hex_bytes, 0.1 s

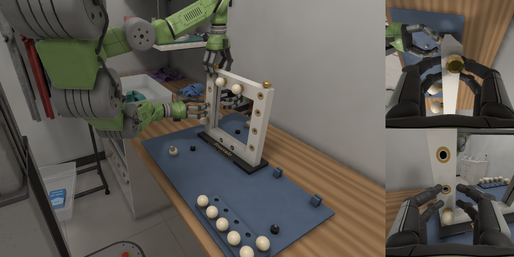R 53 433 946, 91 7 40, 40 0 -92, 25, tips 19 -21 147, 18 21 147, -18 21 147, -18 -21 147. L 105 283 958, 4 100 2, 83 -5 56, 26, tips 19 23 144, 18 -20 143, -18 -19 143, -18 23 144. Base. Camera 1391, 1 50 87, 100 -2 0

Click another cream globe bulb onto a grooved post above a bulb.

8007FC7F8800800800E1D8008268008007E78008007E7800800819800800800800800800800E7B800800800800800800800800800800800800800800800
